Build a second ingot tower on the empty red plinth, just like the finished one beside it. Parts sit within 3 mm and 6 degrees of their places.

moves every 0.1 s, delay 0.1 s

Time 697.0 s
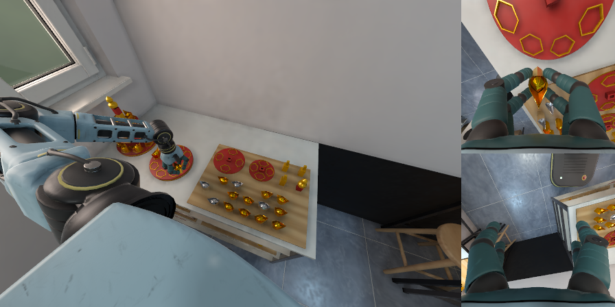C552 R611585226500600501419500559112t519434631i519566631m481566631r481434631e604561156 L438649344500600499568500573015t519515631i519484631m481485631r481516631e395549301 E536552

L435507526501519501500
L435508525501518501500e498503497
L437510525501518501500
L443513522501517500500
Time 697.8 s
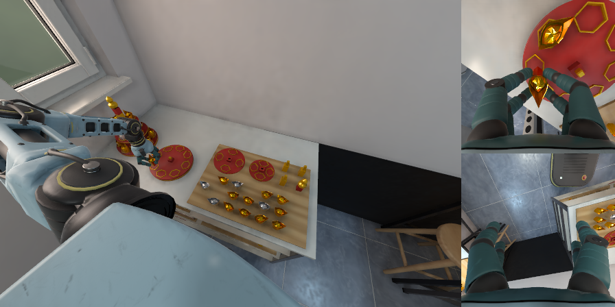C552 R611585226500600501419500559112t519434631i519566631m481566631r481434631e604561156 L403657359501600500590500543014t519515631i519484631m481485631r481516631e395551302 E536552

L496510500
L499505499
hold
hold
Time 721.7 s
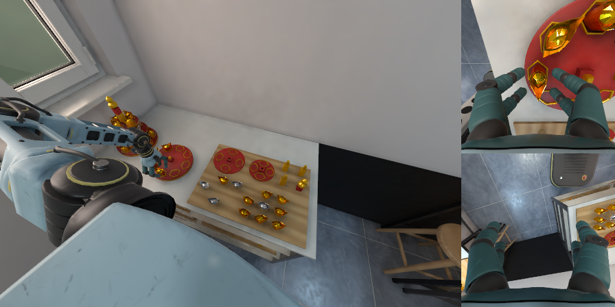C552 R611584226500600500419500559112t519434631i519566631m481566631r481434631e604560156 L414657348500600500536500593042t519529631i519471631m481472631r481529631e394546298 E536552

L548474483e497495492
L559484480500501500500e500502501
L565493478500502499500e504510510
L567499477
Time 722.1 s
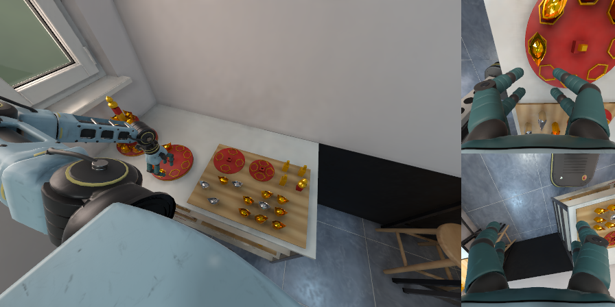C552 R611584226500600501419500559112t519434631i519566631m481566631r481434631e604560156 L427649344499600501537500593043t519530631i519470631m481471631r481529631e393544297 E536552

L568501476499502499500
L568500476
L568499476
L568499476500502500500
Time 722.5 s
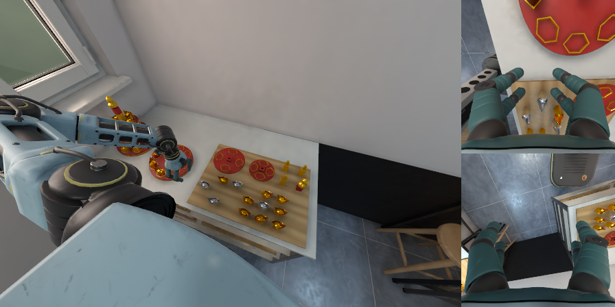C552 R611584226500600501419500559112t519434631i519566631m481566631r481434631e604560156 L449649336500600500539500592043t519530631i519470631m481470631r481529631e396549304 E536552

L567498476
L567498476500502499500
L567498476
L567499476500502499500e546530535
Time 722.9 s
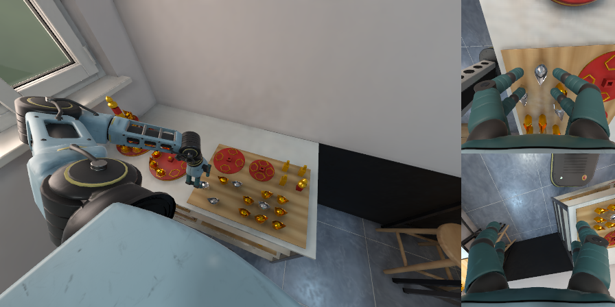C552 R611584226500600501419500559112t519434631i519566631m481566631r481434631e604560156 L470649329499600500540500591043t519530631i519470631m481470631r481529631e405558315 E536552

L567499476e553528534
L567498476
L567499476500502499500
L566500476
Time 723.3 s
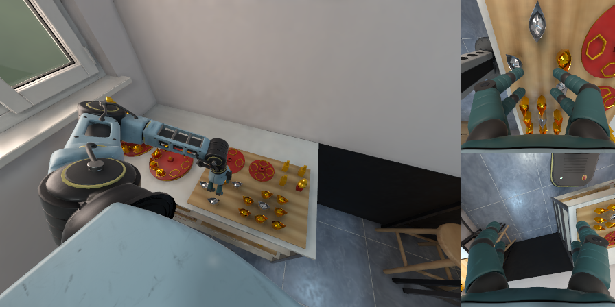C552 R611585226500600501419500559112t519434631i519566631m481566631r481434631e604560156 L495649320499600500542500591043t519530631i519470631m481470631r481529631e426570328 E536552

L561504478500502499500
L553508481
L538513485
L524516490
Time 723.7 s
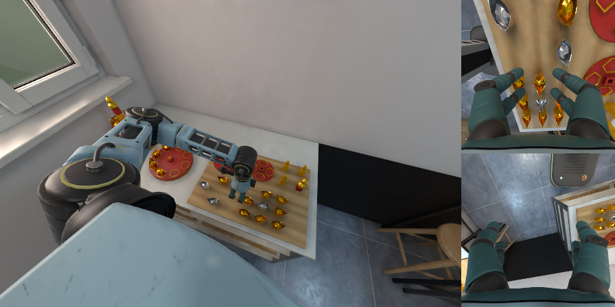C552 R611585226500600501419500559112t519434631i519566631m481566631r481434631e603560156 L513650314499600500544500590043t519530631i519470631m481470631r481529631e441576331 E536552

L511514495
L504510498
L501505499
hold
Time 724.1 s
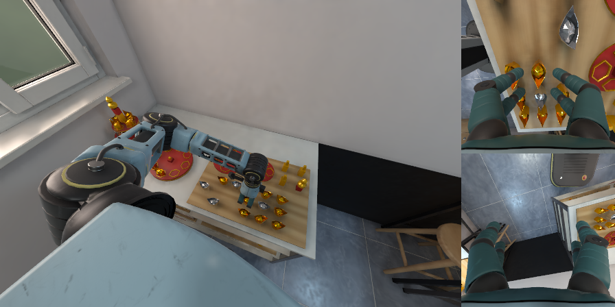C552 R611585226500600501419500559112t519434631i519566631m481566631r481434631e603560156 L519655312500600500544500590043t519530631i519470631m481470631r481529631e448580331 E536552

L499501500
hold
hold
hold
hold
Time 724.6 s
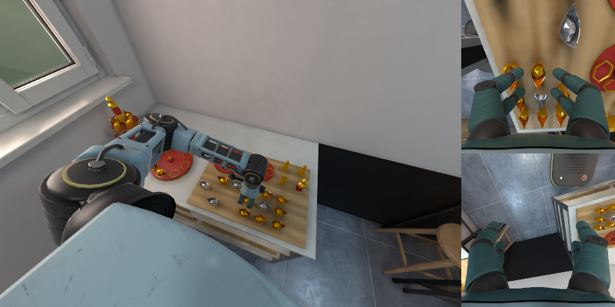C552 R611585226500600501419500559112t519434631i519566631m481566631r481434631e603560156 L519656312500600500544500590043t519530631i519470631m481470631r481529631e448581331 E536552

hold
L498499500
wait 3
L499511500t500495500i500506500m500505500r500495500
L499521500t500489500i500512500m500512500r500489500
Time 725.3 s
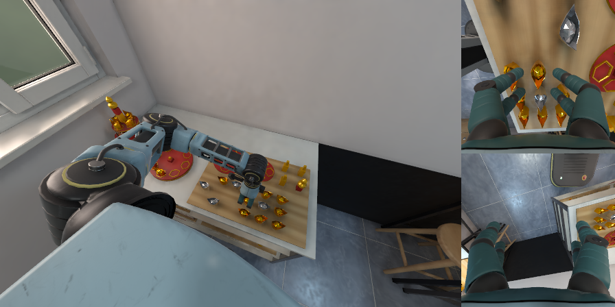C552 R611585226500600501419500559112t519434631i519566631m481566631r481434631e603560156 L519655312500600500544500590043t519529631i519471631m481471631r481529631e447580331 E536552

L498528500500499500500t500489500i500512500r500489500
L498526500t500498500i500502500m500502500r500498500
L498519500t500499500i500503500m500502500r500497500
L499513499t500496500i500504500m500504500r500496500
